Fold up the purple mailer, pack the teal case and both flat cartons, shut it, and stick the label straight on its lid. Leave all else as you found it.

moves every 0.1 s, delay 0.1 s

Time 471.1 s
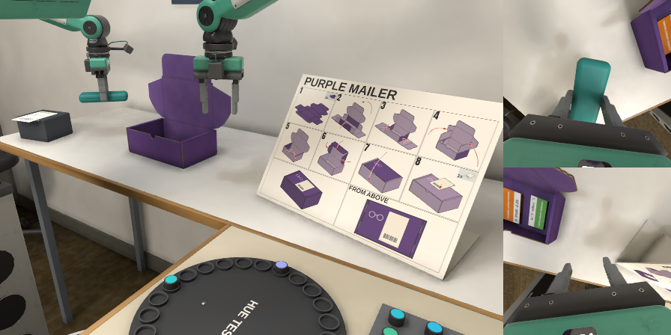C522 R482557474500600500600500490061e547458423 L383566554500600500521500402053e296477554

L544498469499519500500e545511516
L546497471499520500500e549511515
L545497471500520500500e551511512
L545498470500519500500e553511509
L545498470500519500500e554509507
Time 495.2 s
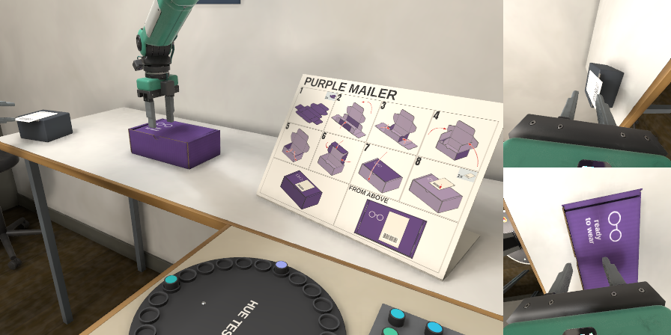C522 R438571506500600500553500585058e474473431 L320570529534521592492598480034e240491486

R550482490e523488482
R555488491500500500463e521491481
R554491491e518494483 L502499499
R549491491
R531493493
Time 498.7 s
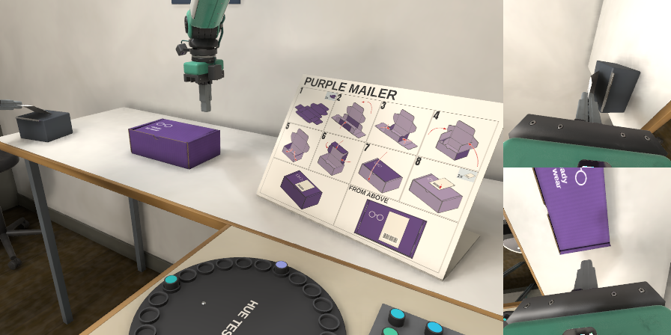C522 R470563500500600500553500585000e489466417 L322565539533521592492598480000e239488487

L501498500
hold
L500499499
hold
L499499498
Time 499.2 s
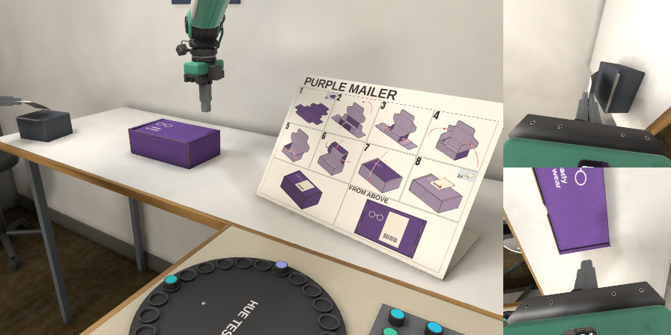C522 R470563500500600500553500585000e489466417 L322564539534521592492598480000e238486487

L499499498
hold
hold
hold
L521493489500501500500
L542488480500502500500
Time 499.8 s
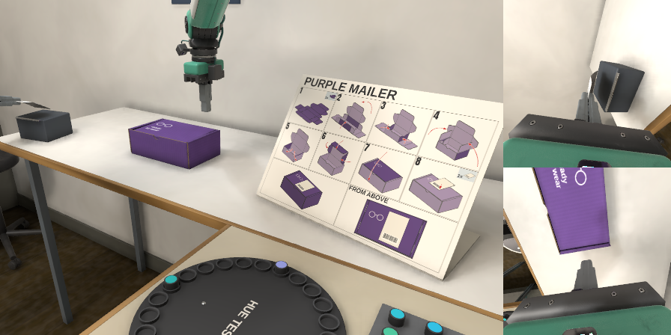C522 R470563500500600500553500585000e489466417 L322564539534521592492598480000e238486487

L554489478500503500500
L556493482500503500500e530523513
L557496486500503500500e536524515
L558497488501503500500e539525514
L557498489501503500500e540525511
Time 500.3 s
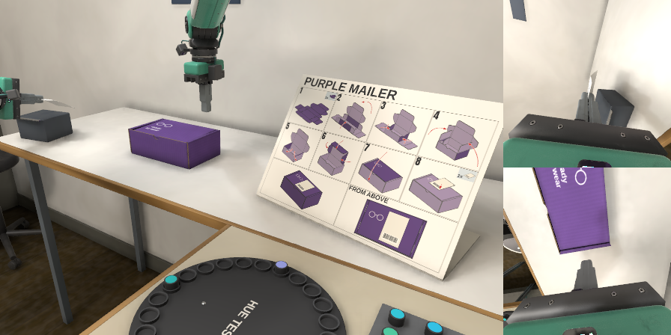C522 R470563500500600500553500585000e489466417 L347560530538521590491598480000e250496492

L557498489500503500500e542524509
L557499489500503500500e544522508
L557500489500503500500e546521507
L557500489500503500500e547519505
L557499490500503500500e547517504
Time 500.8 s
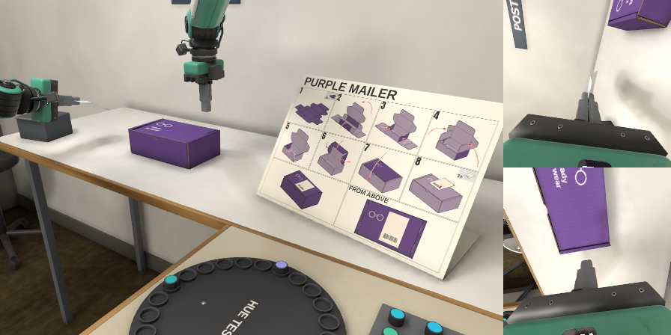C522 R470563500500600500553500585000e489466417 L377560524542521588490598482000e272508496

L557499490500503500500e548515502
L556499489500503500500e549514500
L556499489500503500500e549512498
L556499489500503500500e550510496
L555501488499503500500e550508493
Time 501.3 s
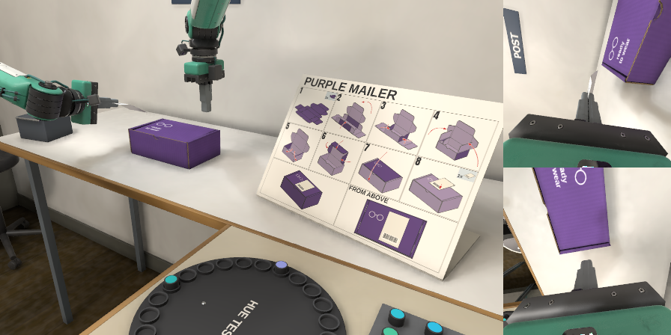C522 R470563500500600500553500585000e489466417 L406560519547521586489598482000e297516496

L555502486499503500500e550508490
L554505483500503500500e550508487
L551507481500503500500e549508484
L543509480e542507482
L533509482500502499500e533505484
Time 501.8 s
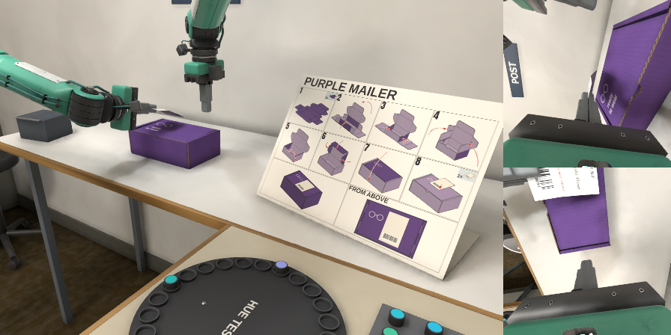C522 R470563500500600500553500585000e489466417 L435563511551521584488598483000e323520490

L518505489
L505501496500501500500
hold
hold
hold
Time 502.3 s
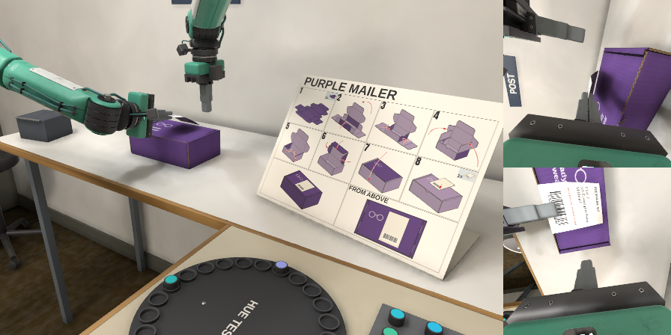C522 R470563500500600500553500585000e489466417 L444565506552521583489598483000e331522485

hold
L499499500
hold
L498499501
hold
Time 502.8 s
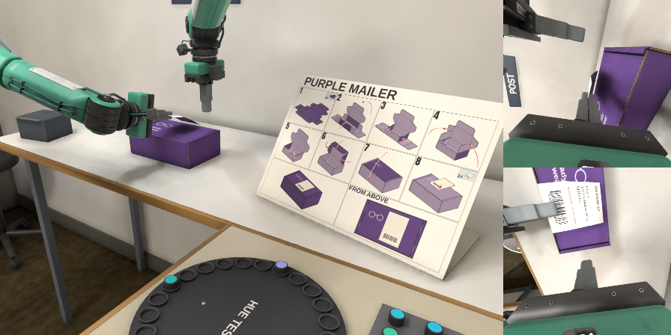C522 R470563500500600500553500585000e489466417 L444565506552521583488598483000e331522485

hold
hold
R487504516500501500500 L499507497
R476510533 L499515495
R469515542 L497518495
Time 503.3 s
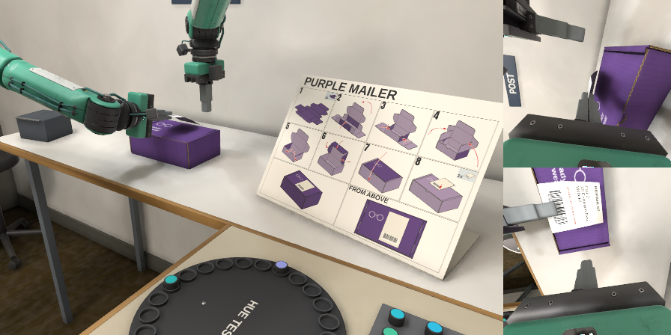C522 R469563502500600500554500584000e487467419 L444566506552521583488598483000e331522485

R470517541e450522538 L495516496
R471526532 L496513496
R475532522 L498510496
R485528510501501500500 L499505497
R495516503
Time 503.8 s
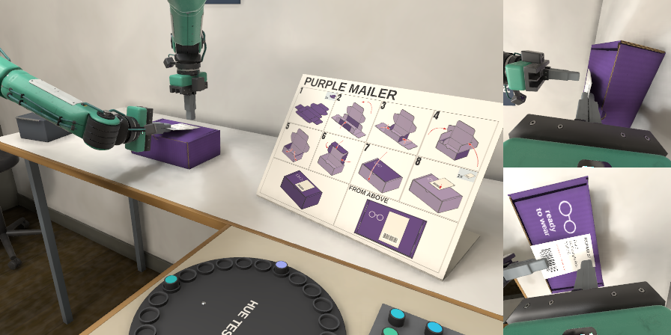C522 R455576520499600499554501584000e464479436 L443575505552521583489598483000e332525481

R501509499
R500506499
R500506499
L499500499
hold
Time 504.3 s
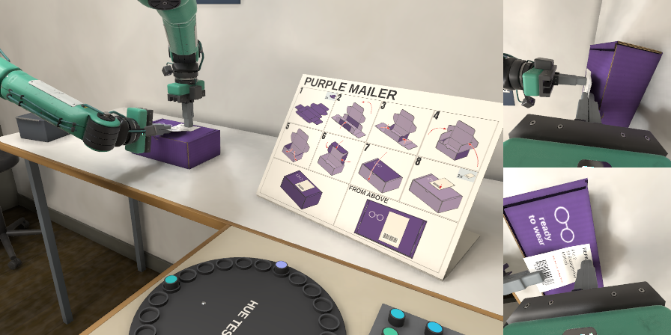C522 R453580521499600500555500584000e459483437 L443575504552521583489598483000e332525481

hold
hold
L499497499500500500512
L499494499
L497495496
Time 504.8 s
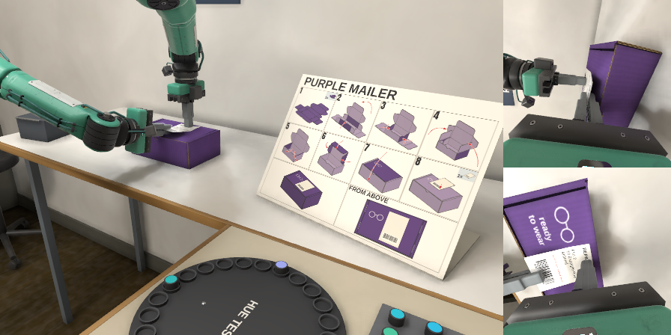C522 R453580521499600500555500584000e459483438 L443575504553521583489598483012e332526481

L494497492
L491499486
L489498484
L483496476e488503501
R499504498 L474493471e481503503
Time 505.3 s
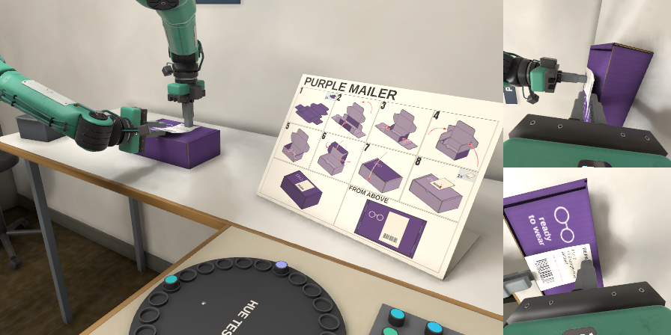C522 R454580521500600500555500584000e459484438 L440573499553521582489598482012e329527481

R498498497 L464490480
R496492494 L458487495500500500519
R489490483e519486494 L455485507
R484492473 L454484511501500500535
R487501476 L455484512e459485517
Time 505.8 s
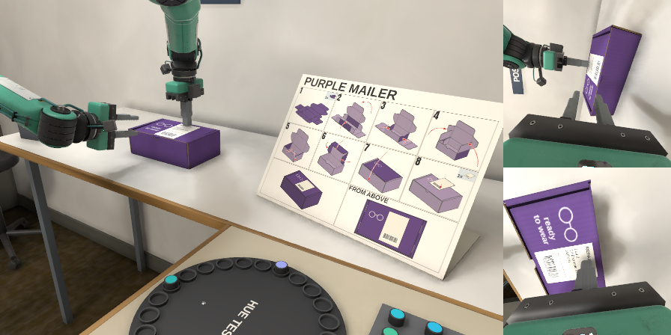C522 R452578519500600500555500584000e464480436 L422568494553522582488598482031e313526486

R494507487 L456485512501500500528e460483516
R498509496 L457486513500500500500e460482514
R499508499 L459487513e461483510
L473492508e475489506
R499502498 L490497502
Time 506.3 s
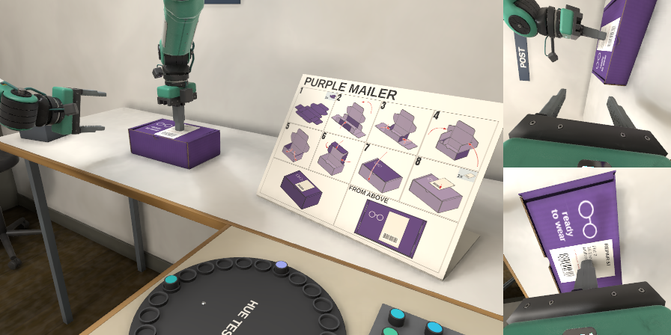C522 R448580513500600500555500584000e468479433 L397560501553521582488598482080e289517494

R499496497
R498491495
R491489484
R484493473
R486501477
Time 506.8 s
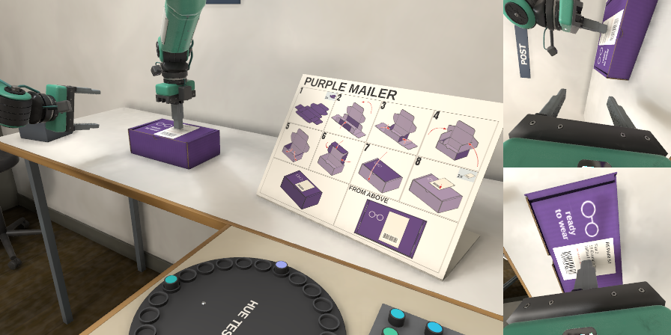C522 R445578509499600500555500584000e473476430 L397560502553521582488598482080e289517494

R494508488
R498511497
R500508500
R499504500
R500503498
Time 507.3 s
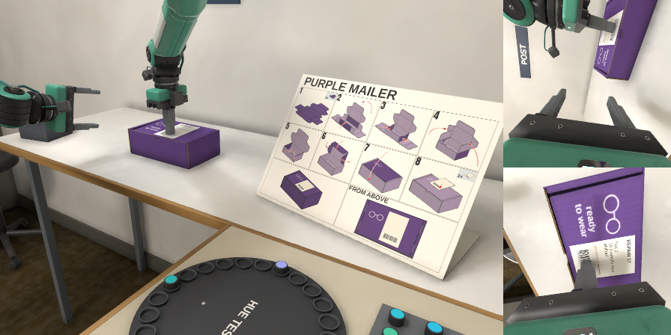C522 R443581505500600500555500584000e473478430 L397560501553521582488598482080e289517494

hold
hold
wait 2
L501499499
hold
hold
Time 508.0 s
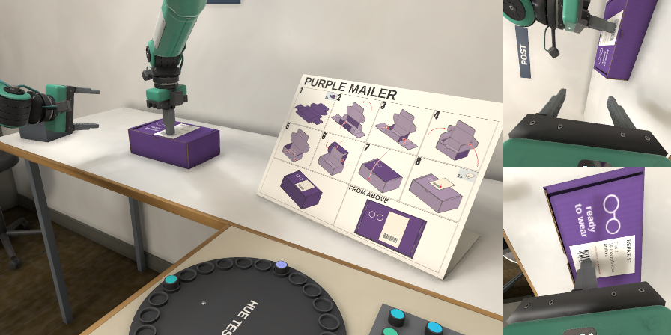C522 R443581505500600500555500584000e473478430 L397560501553521582488598482080e289517494

hold
R500483498e503488502
R502465495500500500511
R510456489
R518462478500500500523
R527471471e529478476 L500499498
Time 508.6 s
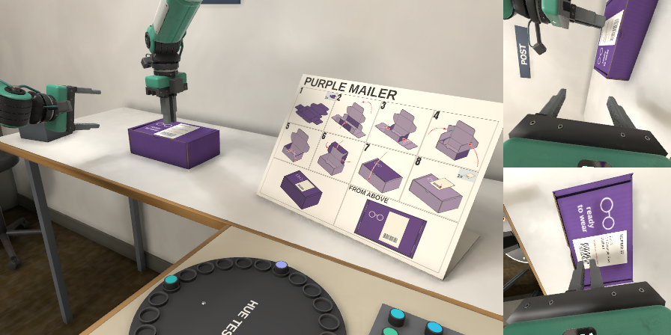C522 R444570504500600500555500584011e478470427 L397560502553521582488598482080e289517494

R531480467499500500524e528482473
R533485466e528486468
R532486466500500501524e527488467
R532485466
R531485466500500500523
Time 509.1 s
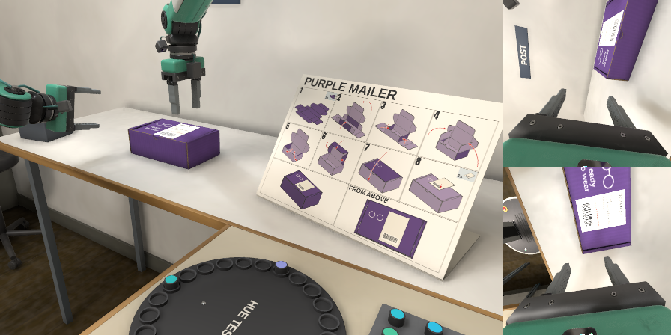C522 R460559488500600500555500584077e494460411 L397560501553521582488598482080e289517494

R532484467
R530487468
R519491479e510494479
R506496492e502495496
Re498498505
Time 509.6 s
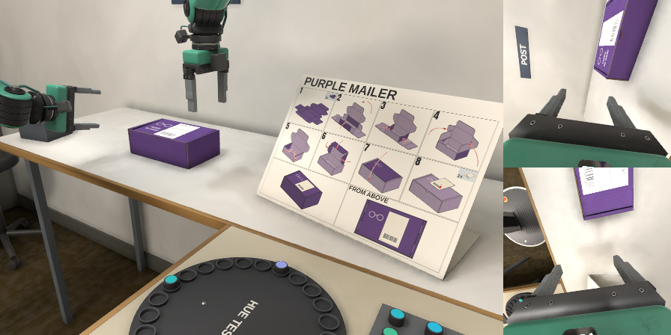C522 R475553472500600501555500584100e504455393 L397560501553521582488598483080e289517494

hold
hold
hold
hold
hold
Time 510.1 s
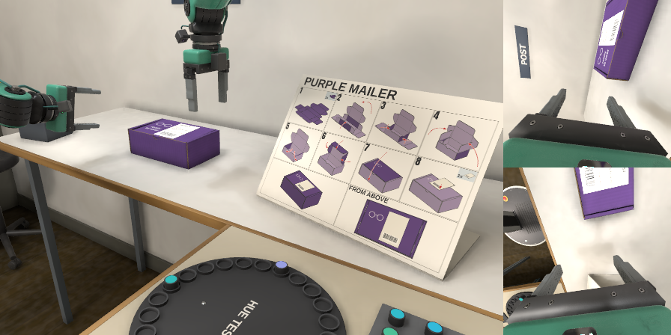C522 R475553472500600500555500584100e504454393 L397560502553521582488598482080e289518494

hold
hold
hold
hold
hold
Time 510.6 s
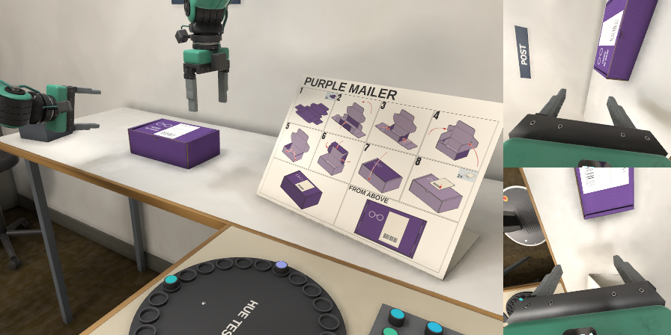C522 R475553472500600500555500584100e504454393 L397560501553521582488598482080e289518494

hold
hold
hold
hold
hold
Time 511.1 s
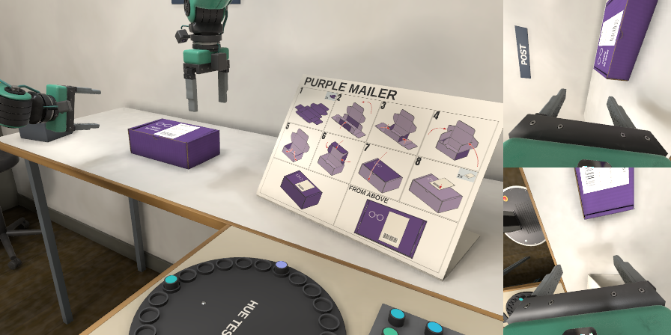C522 R475553472500600500555500584100e504454393 L397560501553521582488598482080e289518494

done
